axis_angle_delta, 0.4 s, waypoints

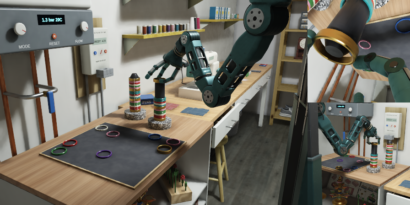R 469 -273 237, 48 12 -87, -32 95 -5, 87, tips 0 -71 152, 0 0 145, -73 42 153. Base. Camera 224 960 523, 21 -93 -30, -98 -22 0

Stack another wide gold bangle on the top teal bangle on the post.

position: 0.0 -0.1 -4.9; rotation: -0.11 -0.92 -0.38 0.1; gripper: 7.2; thumb: 0.0 1.6 0.2; index: -0.8 -0.5 -0.6; middle: 0.0 0.0 0.0
base: 0.0 0.0 0.0
